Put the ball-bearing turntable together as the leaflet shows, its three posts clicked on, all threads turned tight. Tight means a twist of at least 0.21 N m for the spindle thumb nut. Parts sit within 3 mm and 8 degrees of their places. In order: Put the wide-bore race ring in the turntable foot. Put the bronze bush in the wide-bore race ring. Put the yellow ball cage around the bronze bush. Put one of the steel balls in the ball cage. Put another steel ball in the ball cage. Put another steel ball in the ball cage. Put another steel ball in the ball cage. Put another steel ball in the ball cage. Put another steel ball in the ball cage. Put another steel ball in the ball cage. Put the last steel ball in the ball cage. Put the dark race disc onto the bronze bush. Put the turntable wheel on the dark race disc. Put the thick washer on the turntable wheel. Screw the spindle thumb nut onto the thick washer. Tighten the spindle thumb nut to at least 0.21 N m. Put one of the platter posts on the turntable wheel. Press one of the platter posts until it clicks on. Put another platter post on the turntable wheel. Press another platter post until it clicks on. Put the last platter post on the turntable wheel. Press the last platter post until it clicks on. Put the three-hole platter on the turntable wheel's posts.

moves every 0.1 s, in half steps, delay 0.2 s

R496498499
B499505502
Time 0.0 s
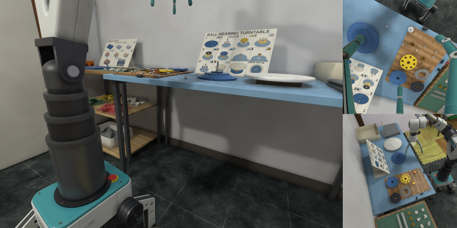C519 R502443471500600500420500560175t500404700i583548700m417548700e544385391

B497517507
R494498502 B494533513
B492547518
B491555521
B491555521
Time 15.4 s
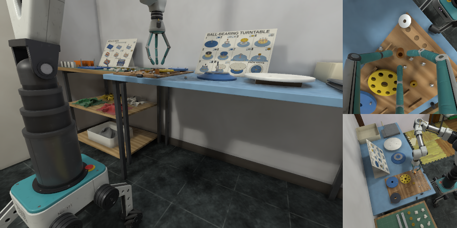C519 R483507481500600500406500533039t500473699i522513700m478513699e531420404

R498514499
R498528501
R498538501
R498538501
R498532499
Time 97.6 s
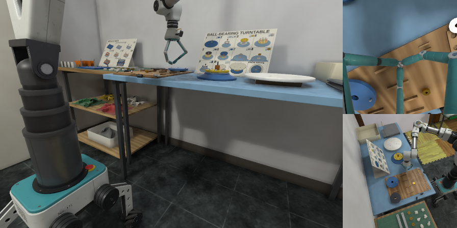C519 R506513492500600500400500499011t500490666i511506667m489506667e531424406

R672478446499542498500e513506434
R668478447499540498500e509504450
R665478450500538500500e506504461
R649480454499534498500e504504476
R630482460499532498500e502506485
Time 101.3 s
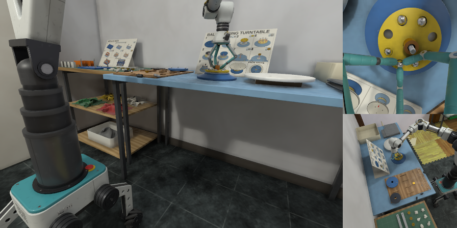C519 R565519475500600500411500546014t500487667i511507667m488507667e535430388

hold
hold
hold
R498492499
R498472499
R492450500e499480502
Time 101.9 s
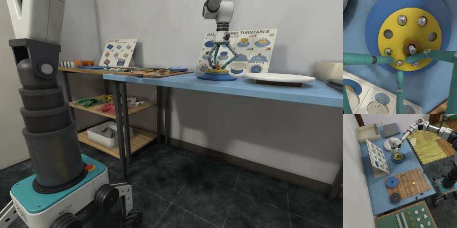C519 R565519475500600500411500546028t500480667i517510667m482510667e535430388

R458438507e498472501
R417440517
R373462527
R341484534
R321504537e497494526
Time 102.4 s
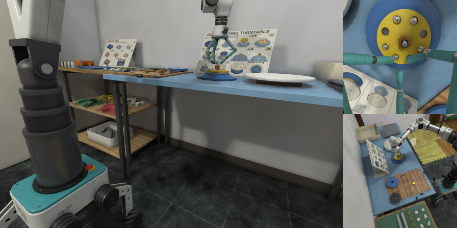C519 R561511476500600501411500546028t500480667i517510667m482510667e535426387

R313510538e494490539
R311512538
R311512538
R311514538
R311514538e479496587
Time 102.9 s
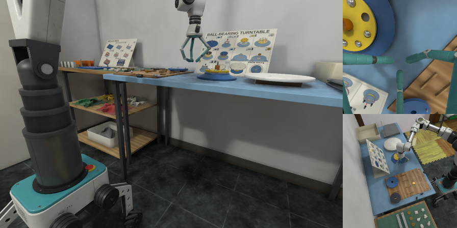C519 R528510483501600500411501546028t500480667i517510667m482510667e534424392

R312514540e472492595
R311514538
R311514538
R311514538e449504616
R316514539e440502619
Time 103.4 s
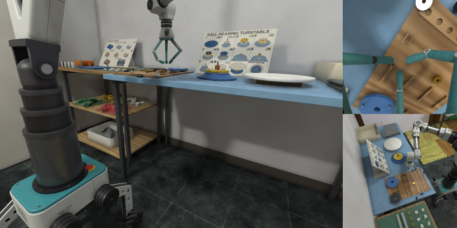C519 R492514491501600500411501546028t500480667i517510667m482510667e529422409

R323512537
R343512531
R366510525
R400506520
R429502514
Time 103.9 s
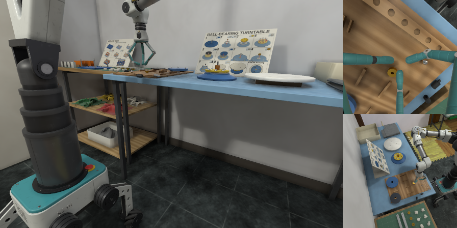C519 R457517498501600500411501546028t500480667i517510667m482510667e517422433

R458500507
hold
hold
hold
hold
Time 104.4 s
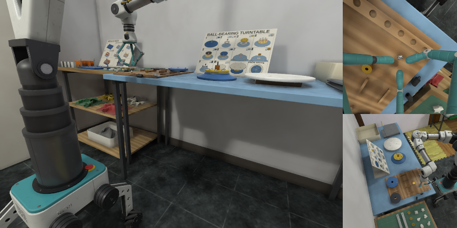C519 R443518501500600500411500546028t500480667i517510667m482510667e510424442

hold
hold
R498500499
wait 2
R499514498
R501530498e501514502
R501538498
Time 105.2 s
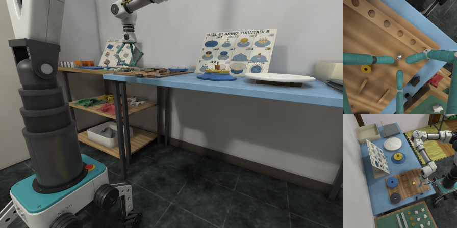C519 R443518501500600500411500546028t500480667i517510667m482510667e510424442

R499538498
R498532499500500500500
R498528499
R498520499
hold
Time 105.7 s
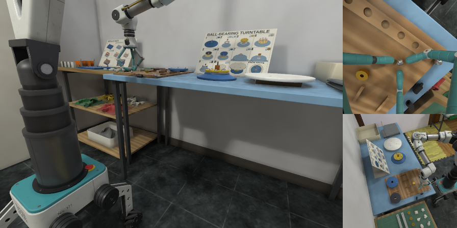C519 R444525501500600500411500546028t500480667i517510667m482510667e510427442

hold
R498498501
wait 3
Rt500502500i498499500m502499500
Rt500505500i496498500m504498500
hold
Rt500505500i496498500m504498500
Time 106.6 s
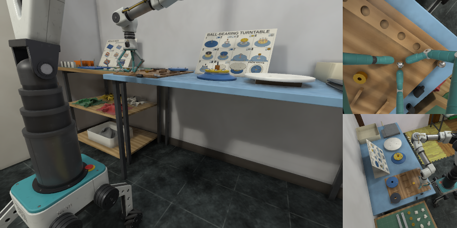C519 R444527501500600500411500546027t500480667i517510667m483510667e510429443

Rt500505500i496498500m504498500
Rm504498500
Rt500505500i496498500m504498500
Rt500501499i499499499m501499499
Rt500503497i496497497m504497497
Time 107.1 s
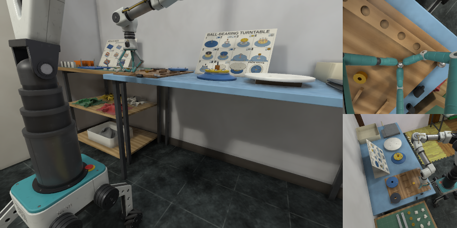C519 R444527501500600500411500546013t500488667i512507667m488507667e510429443

Rt500505496i493496495m507495495
Ri493496496m507496496
R498490499
R498480499
R505462496
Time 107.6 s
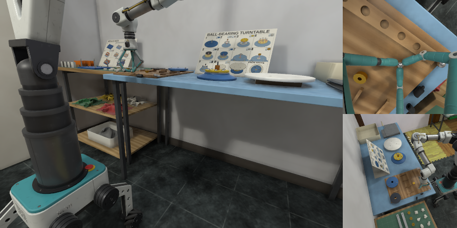C519 R444527501500600500411500546011t500489666i511506666m489506667e510429443

R520448490500502500500
R559450475500508500500
R599460462500516500500e560474417
R637470447500522500500e575480388
R658476439498524501500e579486368
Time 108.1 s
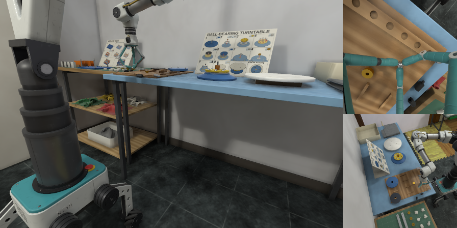C519 R447521500500600500412500547011t500489666i511506666m489506667e512425439

R669476434498526501500e576496356
R672478431498526499500e567498353
R674478431499526498500e555500354
R674476431499526498500e545502355
R672478431499528498500e533506366
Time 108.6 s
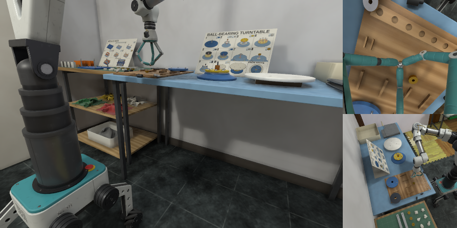C519 R476516489499600500420499561011t500489666i511506666m489506667e527423414

R672478433499528498500e525508373
R674478433499528498500e517508381
R672478431499526498500
R670476432499526498500
R664478433498524499500
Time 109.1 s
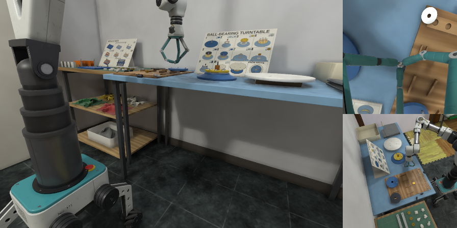C519 R511512476499600500433499574011t500489666i511506666m489506667e534423388

R646480443498522499500
R623482451499518498500e499504459
R592486464499514498500
R565488473499510498500
R537492483
